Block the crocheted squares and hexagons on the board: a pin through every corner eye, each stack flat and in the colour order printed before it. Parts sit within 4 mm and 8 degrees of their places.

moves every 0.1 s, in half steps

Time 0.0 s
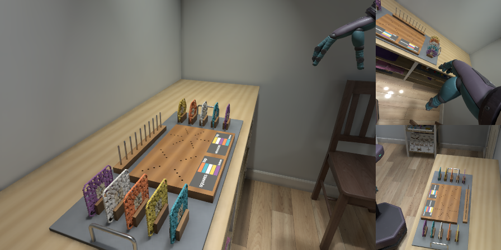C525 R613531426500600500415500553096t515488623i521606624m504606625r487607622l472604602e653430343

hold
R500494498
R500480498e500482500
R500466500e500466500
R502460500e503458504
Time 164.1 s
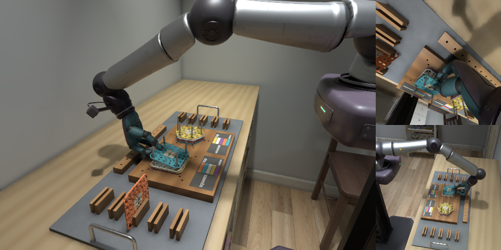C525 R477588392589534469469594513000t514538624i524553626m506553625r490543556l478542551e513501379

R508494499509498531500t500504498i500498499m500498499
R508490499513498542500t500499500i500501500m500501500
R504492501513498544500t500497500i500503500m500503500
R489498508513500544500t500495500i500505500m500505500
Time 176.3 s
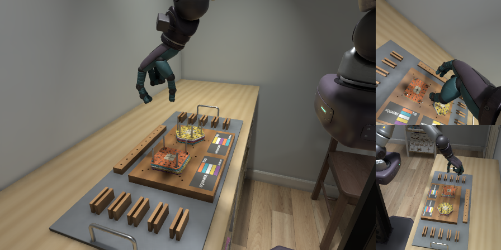C525 R480547390514599496407515532055t515512624i524582625m506582625r490540566l478539559e554438341

hold
hold
hold
hold
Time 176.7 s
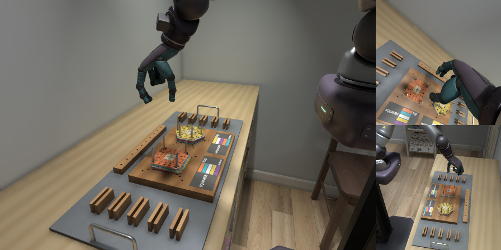C525 R481547390514599496407515533055t515512624i524582625m506582625r490540566l478539559e554438341

hold
hold
hold
hold
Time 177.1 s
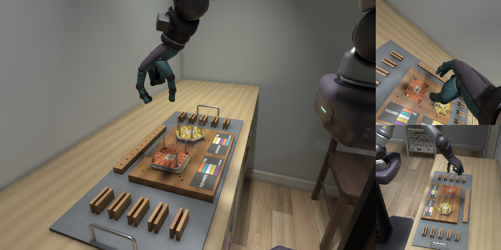C525 R480547390514599496407515533055t515512624i524582625m506582625r490540566l478539559e554438341

done
